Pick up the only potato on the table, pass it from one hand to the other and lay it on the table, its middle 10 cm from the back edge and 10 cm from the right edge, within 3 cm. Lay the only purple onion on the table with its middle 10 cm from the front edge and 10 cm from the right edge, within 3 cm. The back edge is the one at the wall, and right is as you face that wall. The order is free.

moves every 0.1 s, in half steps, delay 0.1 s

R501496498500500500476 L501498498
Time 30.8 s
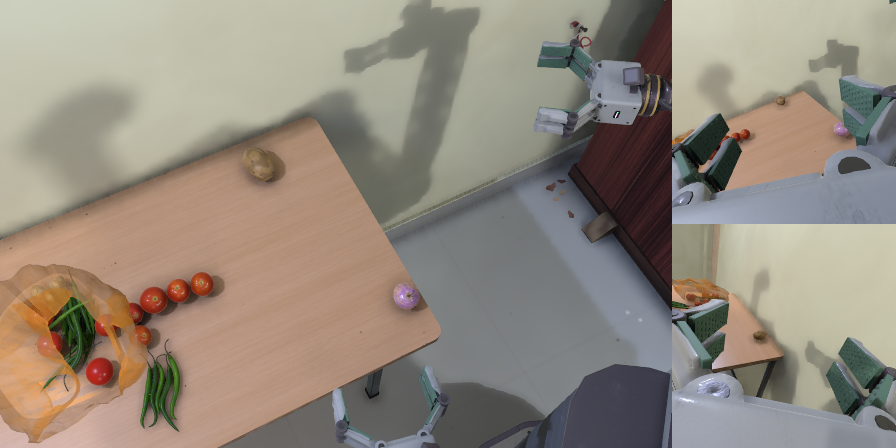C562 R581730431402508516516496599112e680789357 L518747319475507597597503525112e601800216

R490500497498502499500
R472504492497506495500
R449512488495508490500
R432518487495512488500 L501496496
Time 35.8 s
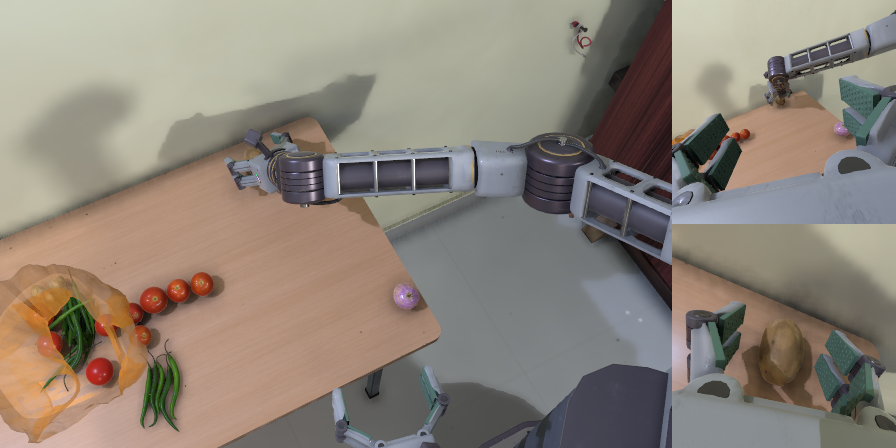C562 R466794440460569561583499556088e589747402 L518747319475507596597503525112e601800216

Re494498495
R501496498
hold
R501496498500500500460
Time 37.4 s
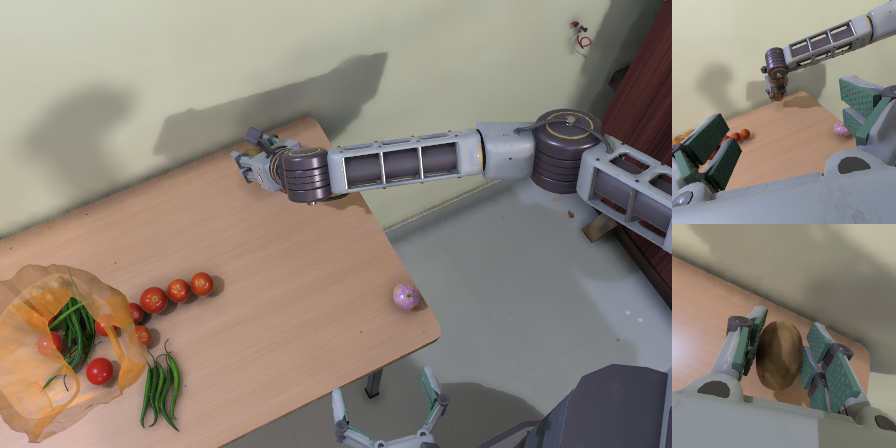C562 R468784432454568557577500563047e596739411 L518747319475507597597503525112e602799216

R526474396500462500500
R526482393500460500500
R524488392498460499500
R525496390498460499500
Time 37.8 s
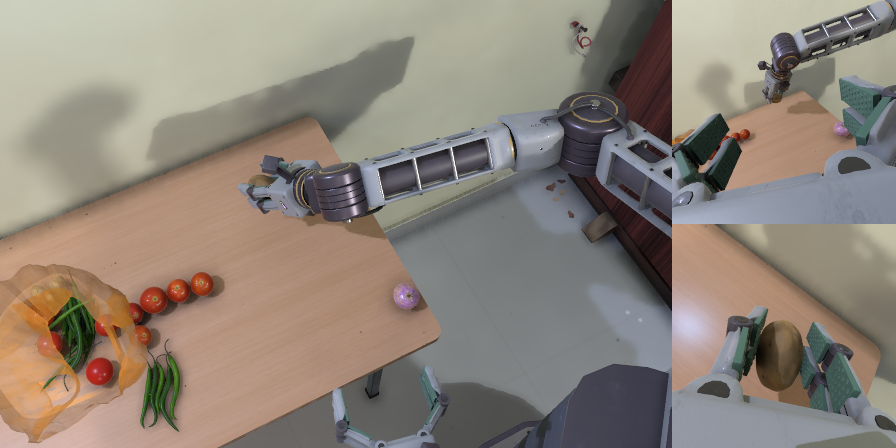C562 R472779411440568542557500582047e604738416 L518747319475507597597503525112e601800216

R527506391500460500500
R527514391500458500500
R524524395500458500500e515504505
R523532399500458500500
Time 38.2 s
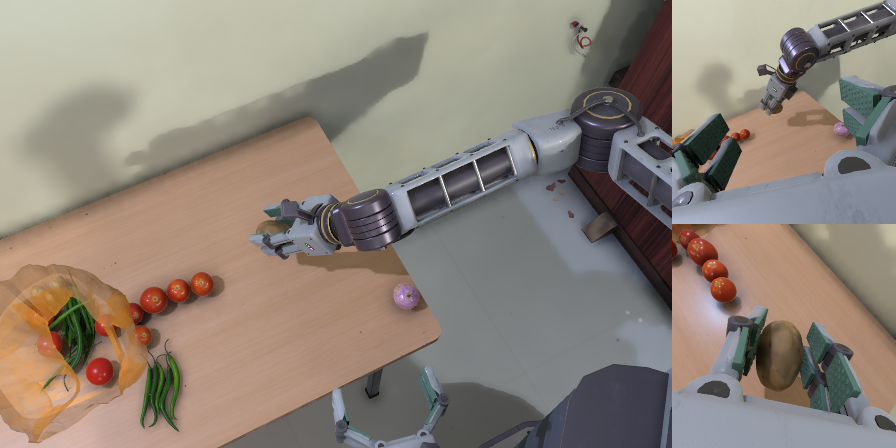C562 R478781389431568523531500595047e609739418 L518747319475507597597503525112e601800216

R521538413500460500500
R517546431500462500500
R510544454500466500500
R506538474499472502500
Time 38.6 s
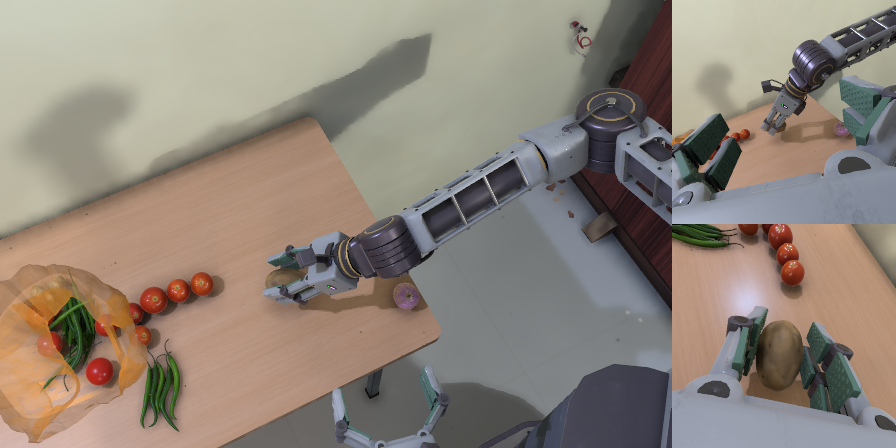C562 R481789374427568505507499600047e611741418 L518747319475507597597503525112e601799216

R505526488499484502500
R502516494500494500500
R501506496
hold
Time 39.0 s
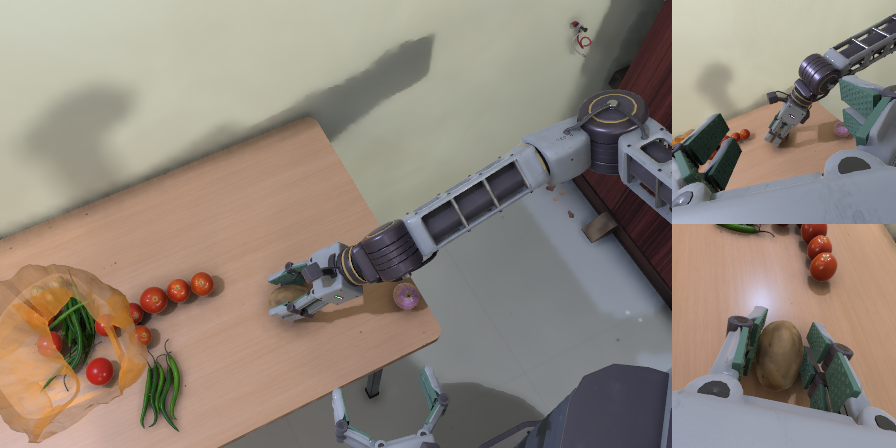C562 R481795370427568496494500600047e613742418 L518747319475507597597503525112e601799216

hold
R503506497498500499536
hold
hold
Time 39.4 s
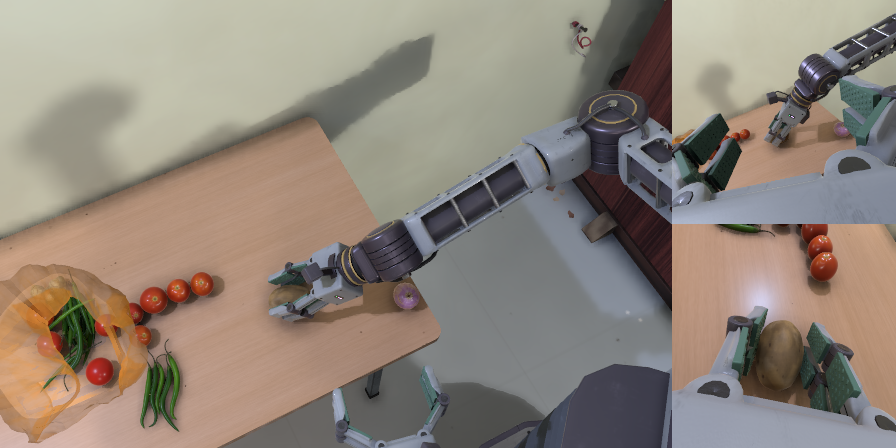C562 R482796370427568495494500600058e613742418 L518747319475507597597503525112e601799216

R500496497
hold
hold
R501494498
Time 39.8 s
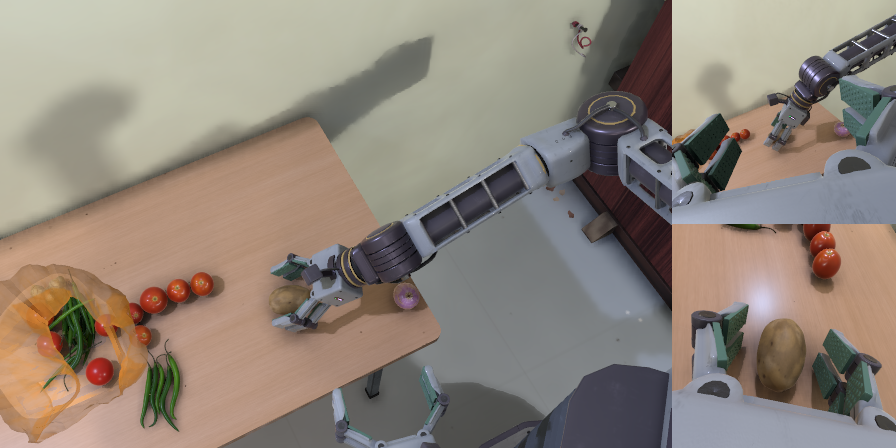C562 R482796370427568495494500600084e613743418 L518747319475507597597503525112e601799216

R506488500 L495500503497500500500
R510478501 L487504510493502499500
R516468500 L479508516488502498500
R518460500 L470512519485502495500
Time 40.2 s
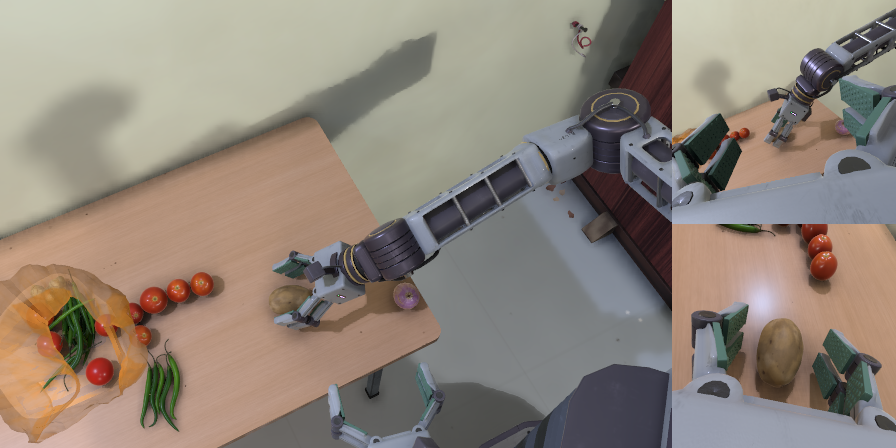C562 R483793370427568495494500600084e614741419 L515748321476512596597503524112e597799218

R521454503 L468512522485504495500
R523452501 L465514525484504497500
R523452504493504496500 L467516527484502497500
R523452504482506493500 L467516527484502497500
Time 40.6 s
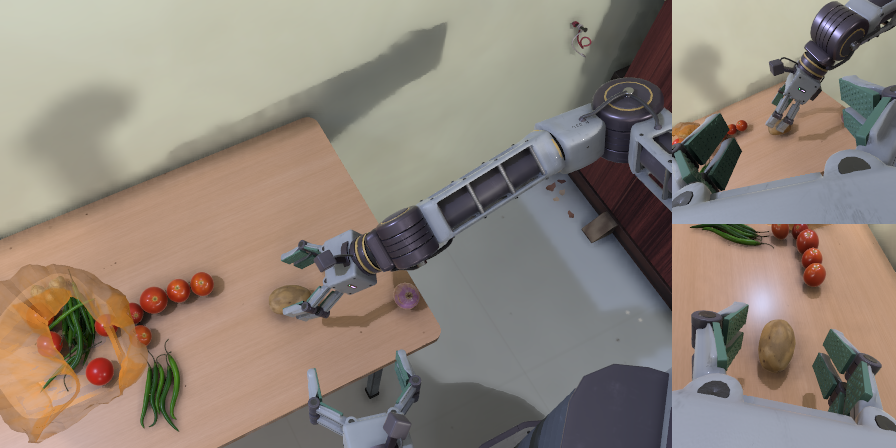C562 R488784371427569495495502600083e618737422 L508752327479523595598503521112e585798223

R522450508472508492500 L467516527484502497500
R523450509467510490500 L467518527485504495500
R523450509465512489500 L469518527485504495500
R522452511465512489500 L469518527486502498500
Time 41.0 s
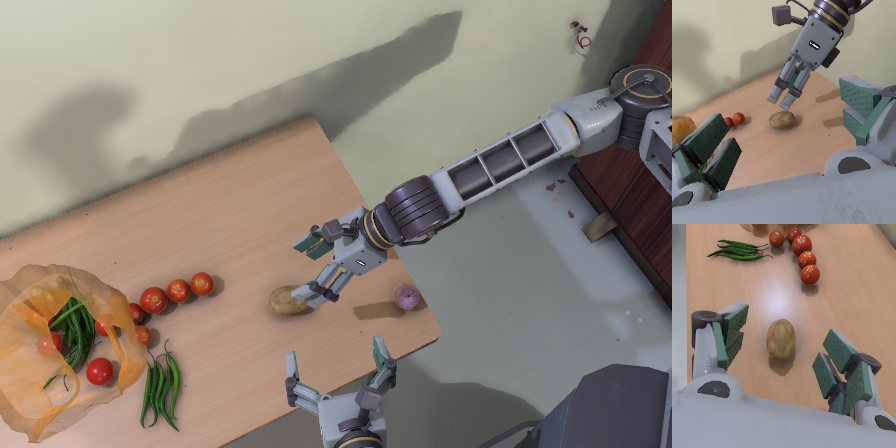C562 R492774374431571484503524597083e624733424 L501756333482534592598502518112e575795227

R521452513462510489500 L469520527486502498500
R520452517462510489500 L471522528484502497500
R520454520462512489500 L471522528484502497500
R520454520464512487500 L471524528484502497500
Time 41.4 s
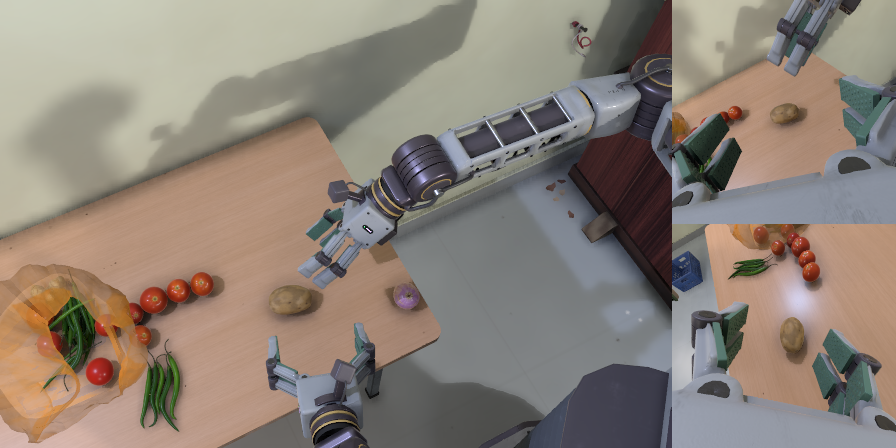C562 R497764377435570471514549586083e630729426 L494761340484545588599503516112e566791232

R519454521465510489500 L474526528484504497500
R517456523464510490500 L475524529485504495500
R516458527464512490500 L478526529487502497500
R515458531465512489500 L481528528486502498500
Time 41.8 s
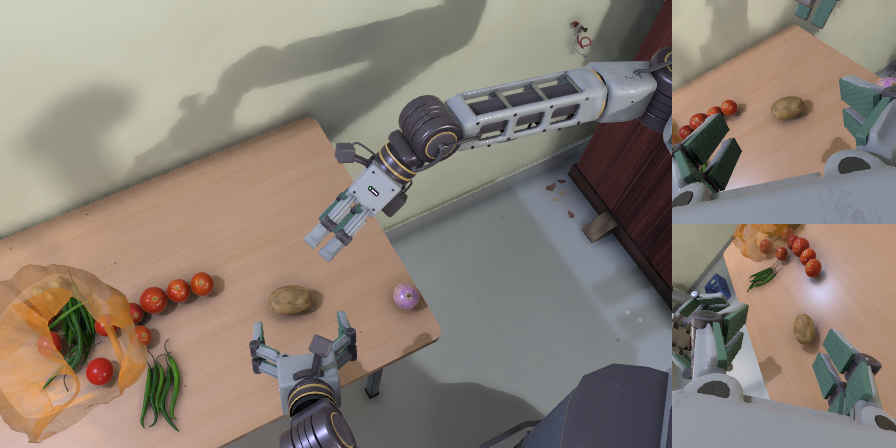C562 R500755382437565458525568569083e635727427 L488767347488555583599501513112e559786238

R514460533465510489500 L482532527484502497500
R512464532462510489500 L485532527484502497500e468474522
R511468533462512489500 L489532525484502497500
R508472531465512489500 L493528520486502498500
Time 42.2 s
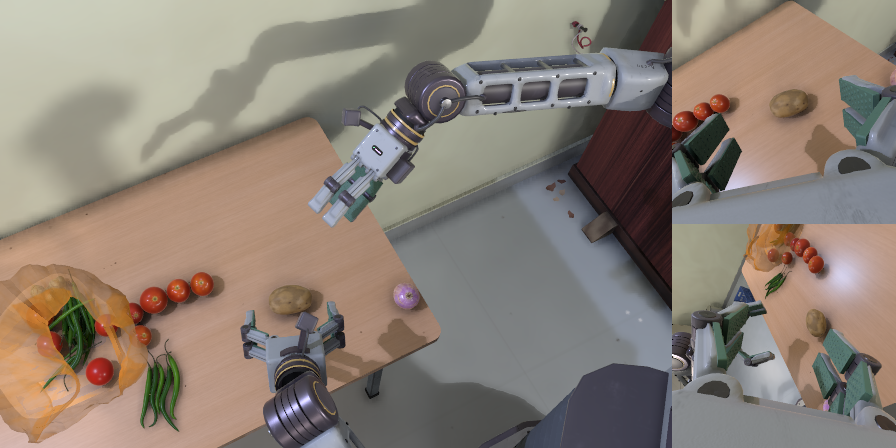C562 R503748390438557446536581546084e639725428 L485775353491564576599501511112e553781242

R506476524471508491500 L497520516488502498500
R504486517477506493500 L499514510491502498500
R503492508487504497500 L500504503
R502494501 L503500500497500500500
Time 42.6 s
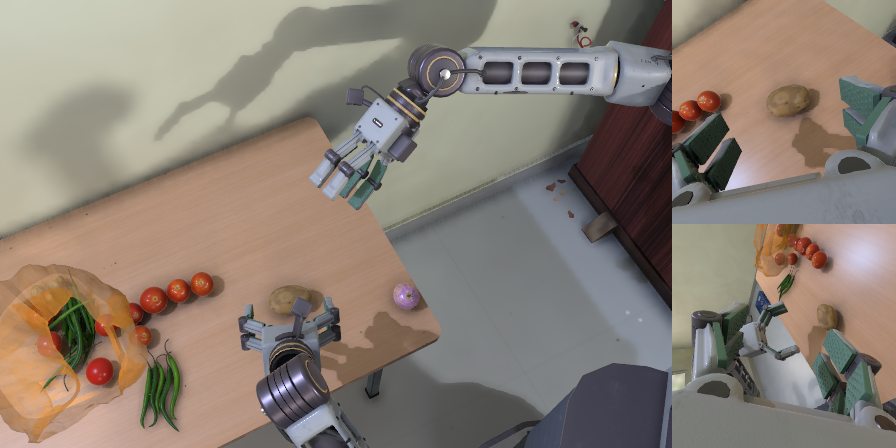C562 R504746394438551440542586529083e640726428 L484779356493569572600500510112e551779245

hold
L501496498
L500498500
L500510513500498500500
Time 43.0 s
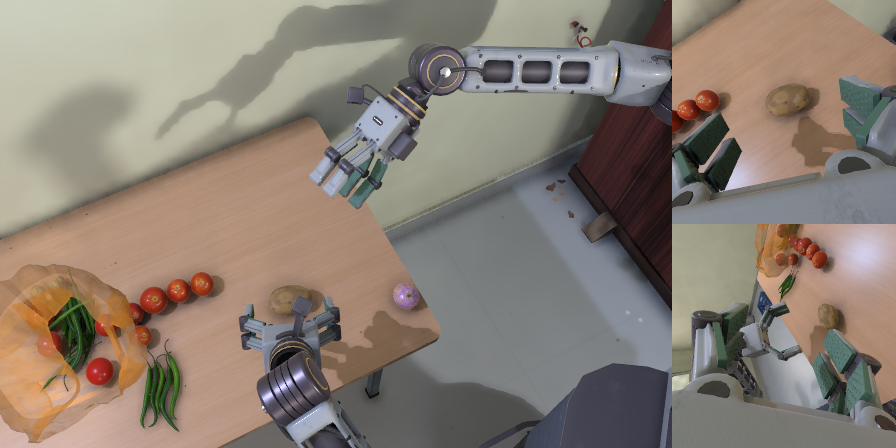C562 R504745394438551440542586529083e640726428 L484779356493570571600500510112e551778245

L499524528500496500500
L498542546500494500500
L496552554502492501500
L494548550502492501500
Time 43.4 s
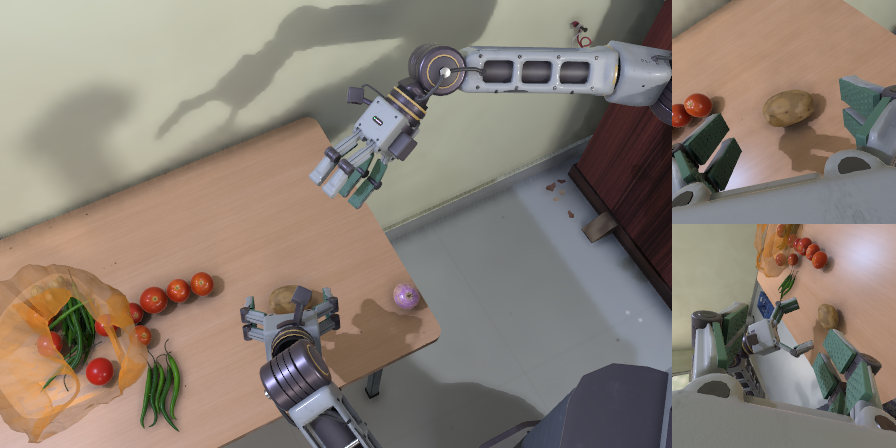C562 R504745394438551440542586529084e640726428 L484786363491570571599500513112e552778249

L496538539500492500500
L498524524
L498514514502498501500
L499504504
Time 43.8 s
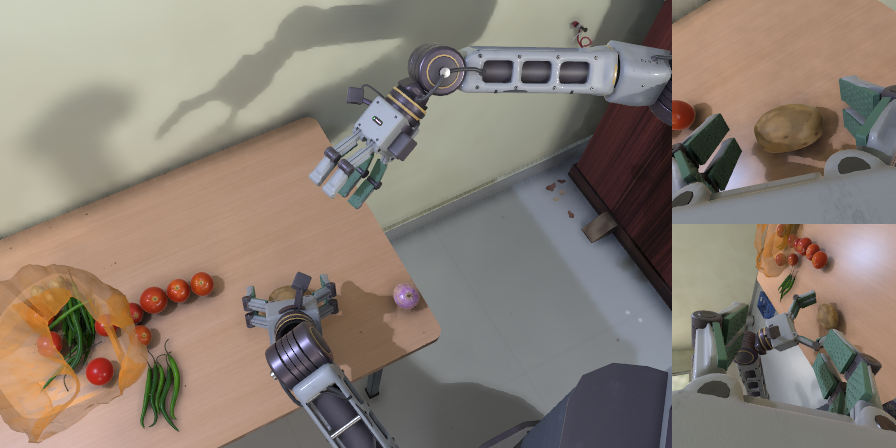C562 R504745394438551440542586529084e640726428 L483794372488570571599500517112e553776255

hold
hold
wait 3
L501494496
hold
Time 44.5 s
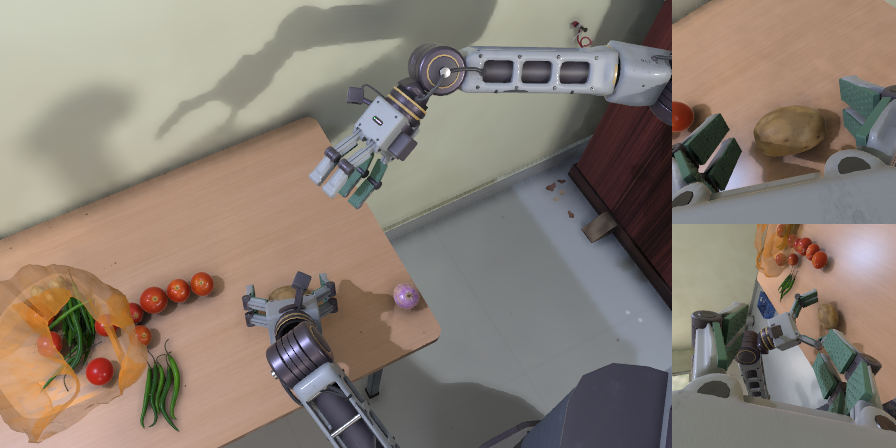C562 R504745394438551440542586529084e640726428 L483794372488569571599500517112e553776255

L503494497
hold
hold
L501496498500500500460
L501496498500500500460
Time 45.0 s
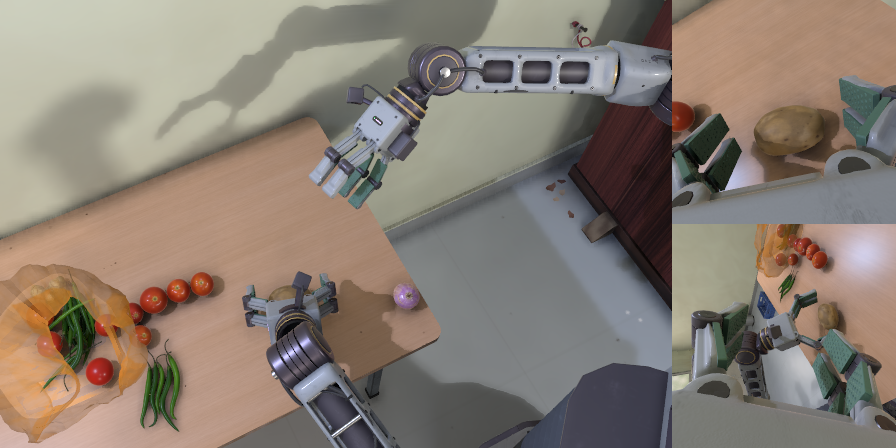C562 R504745394438551440542586529084e640726428 L483794372488570571599500517112e553776255

L500496497500500500460
L501496496500500500460
L503496497500500500460
L501496498500500500490
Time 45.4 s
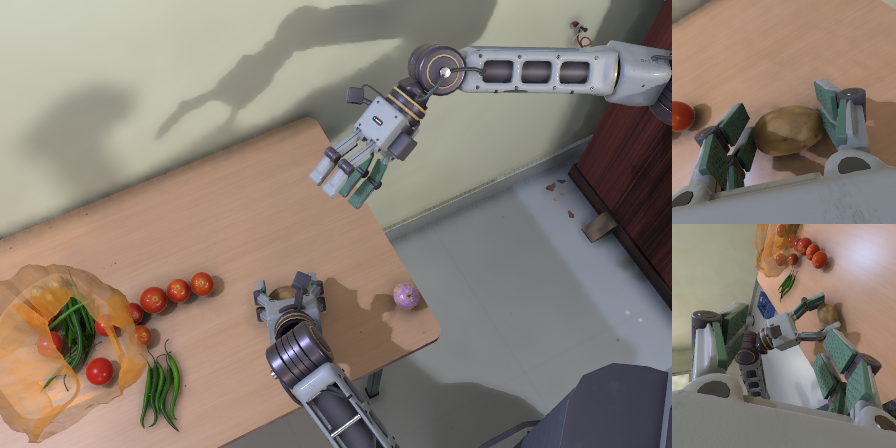C562 R504745394438551440542586529084e640726428 L483794372488570571599500517074e553776255

L501496498500500500490
R500502494493502496500 L501488498502500501490
R497508492484506494500 L501478498503500500500
R493514489477508493500 L500466497507496495500e493496499
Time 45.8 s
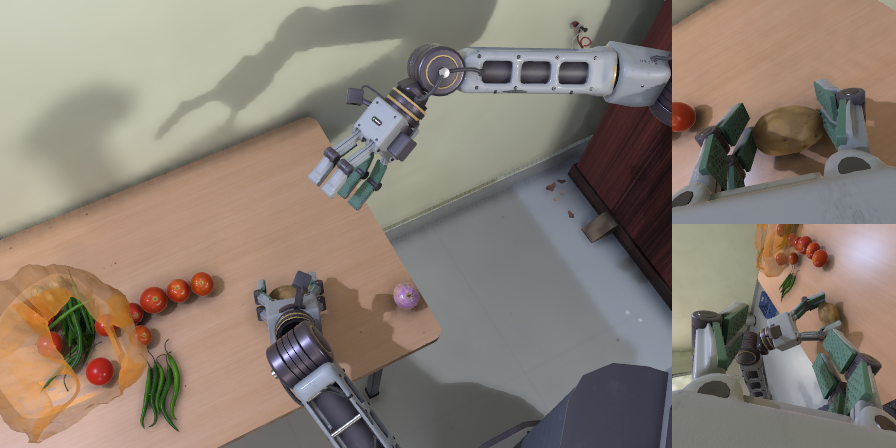C562 R503746394438549439545586523083e640726428 L483792372488569571599500517074e553776255

R492518488471510491500 L500458497513494490500
R489522485468510491500 L498452496522492487500
R487522484468510491500 L498446496530490483500
R486524483467510490500 L495446493531488482500
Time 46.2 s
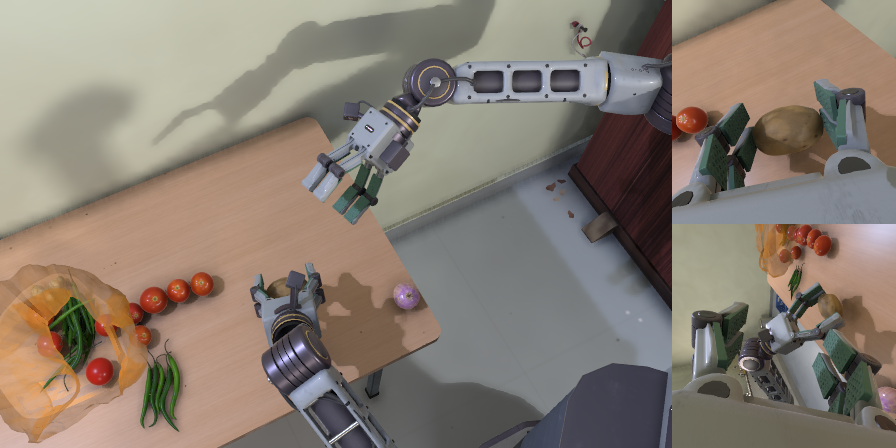C562 R500751391436538434551586501084e638730427 L482783372489559580597488522074e555777254

R486522483467510490500 L492446494531488482500
R484522481468510491500 L491448492531488482500
R484520481468510491500 L489448491531488482500
R483520480467510490500 L488450487531488482500e508506494
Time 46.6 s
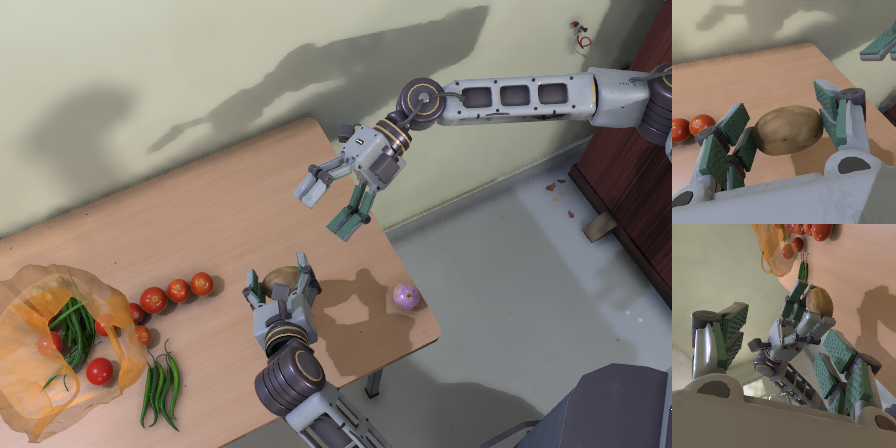C562 R497757388433526430556579477083e636736425 L480772370489542590592469525074e559780255

R480518480467512490500 L485450487532488480500e497506485
R480514477468512491500 L480452483531488482500e501506490
R480514477469510490500 L479456482531488482500e510506501
R480508477468510491500 L479458482531488482500e510506498
